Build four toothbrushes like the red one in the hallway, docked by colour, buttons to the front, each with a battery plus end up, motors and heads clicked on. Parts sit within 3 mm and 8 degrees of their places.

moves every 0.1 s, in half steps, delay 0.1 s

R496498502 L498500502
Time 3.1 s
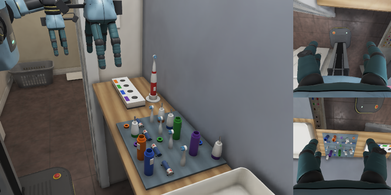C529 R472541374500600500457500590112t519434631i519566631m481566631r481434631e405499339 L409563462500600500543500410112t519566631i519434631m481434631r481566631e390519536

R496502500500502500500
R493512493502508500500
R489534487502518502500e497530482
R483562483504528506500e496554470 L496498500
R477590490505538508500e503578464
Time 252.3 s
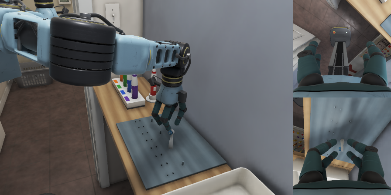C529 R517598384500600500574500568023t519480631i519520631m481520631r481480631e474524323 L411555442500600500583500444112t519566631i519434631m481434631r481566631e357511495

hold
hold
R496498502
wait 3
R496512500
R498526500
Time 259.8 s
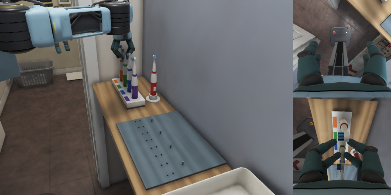C529 R472579491501600499591499541023t519480631i519520631m481511627r481490627e475526415 L411555442500600500583500444112t519566631i519434631m481434631r481566631e357511495

R502516498
R502506500e504498498
R502496500e502490498
R500488500
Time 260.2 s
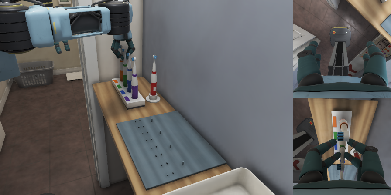C529 R472579491501600498591500541023t519480631i519520631m481511627r481490627e474525415 L411555442500600500583500444112t519566631i519434631m481434631r481566631e357511495

R498482498
R496478496
R496480496
R496486496
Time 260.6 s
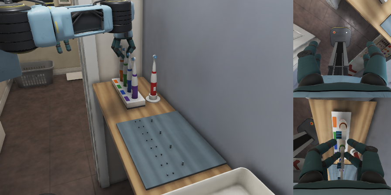C529 R472577491501600499591500541023t519480631i519520631m481511628r481490628e475523414 L411555442500600500583500444112t519566631i519434631m481434631r481566631e357511495

hold
hold
R498498500
hold
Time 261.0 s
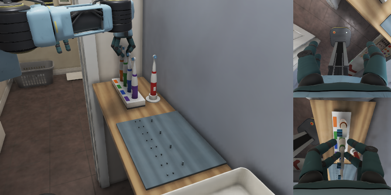C529 R472576491500600499591500541023t519480631i519520631m481511628r481490628e475523414 L411555442500600500583500444112t519566631i519434631m481434631r481566631e357511495

R496500498500498500500
R496504498500492500500
R496512498500486500500
R496514498
R496512498500492500500
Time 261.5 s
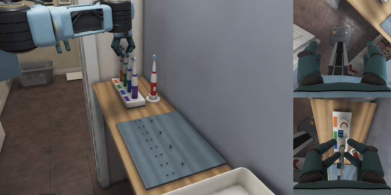C529 R472577491500600499590500545023t519480631i519520631m481511628r481490628e475524414 L411555442500600500583500444112t519566631i519434631m481434631r481566631e357511495

hold
hold
hold
hold
hold
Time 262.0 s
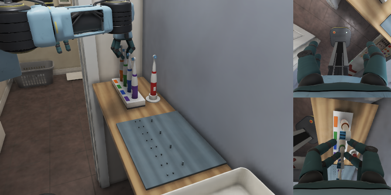C529 R472579491500600499588500547023t519480631i519520631m481511628r481490628e475524414 L411555442500600500583500444112t519566631i519434631m481434631r481566631e357511495

hold
R498500496
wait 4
Rm500510499r500490499
Rm500508498r500492498
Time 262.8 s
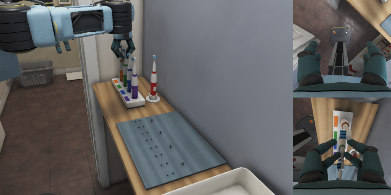C529 R472579491500600499588500547023t519480631i519520631m481511628r481490628e476524414 L411555442500600500583500444112t519566631i519434631m481434631r481566631e357511495

Rm500508498r500492498
Rm500509500r500491500
Rm500504503r500496503
Rm500500504r500499504
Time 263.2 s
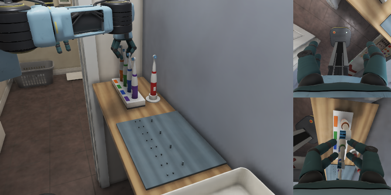C529 R472579491500600499588500547023t519480631i519520631m481521626r481480627e476524414 L411555442500600500583500444112t519566631i519434631m481434631r481566631e357511495

hold
Rm500498502
Rr500501501
hold
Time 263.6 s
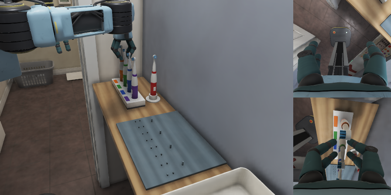C529 R472579491500600499588500547023t519480631i519520631m481520631r481480631e476524414 L411555442500600500583500444112t519566631i519434631m481434631r481566631e357511495

Rm500500501
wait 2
R491472507t500487500i500513500m500512500r500487500
R485444515500498500500t500476500i500525500m500524500r500475500
R483412513500490500500t500477500i500524500m500524500r500476500
R482398499500478500500
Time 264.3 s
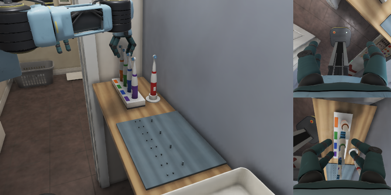C529 R471572492500600499588500548062t519460631i519538632m481538632r481462632e474522416 L411555442500600500583500444112t519566631i519434631m481434631r481566631e357511495

R472408478502456500500
R459428459502436500500e521470470
R446450447502422498500e525478466
R434462443502416498500e525484464
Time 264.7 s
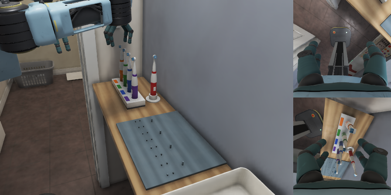C529 R466559488501600501570499571074t519455631i519545631m481545631r481455631e476516412 L411555442500600500583500444112t519566631i519434631m481434631r481566631e357511495

R422472444500414500500e518490473
R416476445500412500500
R412482449498412502500
R414492453496414502500
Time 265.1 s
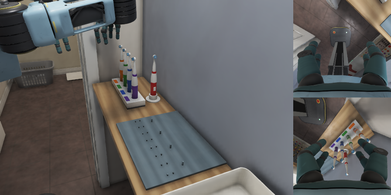C529 R454555479501600502530498595075t519455631i519545631m481545631r481455631e479515408 L411555442500600500583500444112t519566631i519434631m481434631r481566631e357511495

R429506462496426502500
R448518472496442502500
R469518481496462502500
R485512491
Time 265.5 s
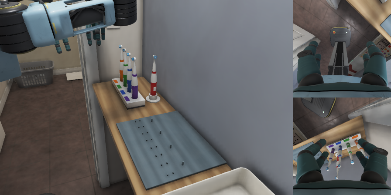C529 R444557474500600500496500600075t519455631i519545631m481545631r481455631e480516408 L411555442500600500583500444112t519566631i519434631m481434631r481566631e357511495

hold
hold
hold
hold
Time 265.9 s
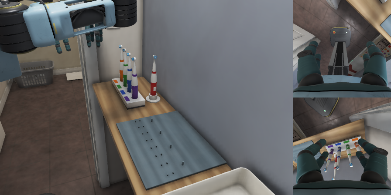C529 R444558474500600500492500600075t519455631i519545631m481545631r481455631e480517408 L411555442500600500583500444112t519566631i519434631m481434631r481566631e357511495

hold
hold
hold
hold
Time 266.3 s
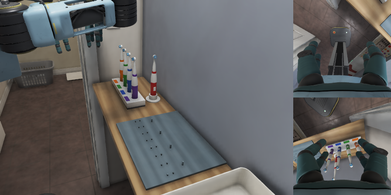C529 R444558474500600499492501600075t519455631i519545631m481545631r481455631e480517408 L411555442500600500583500444112t519566631i519434631m481434631r481566631e357511495

hold
hold
hold
hold
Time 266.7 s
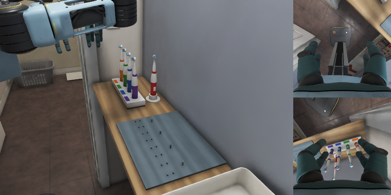C529 R444558474500600499492501600075t519455631i519545631m481545631r481455631e480517408 L411555442500600500583500444112t519566631i519434631m481434631r481566631e357511495

done
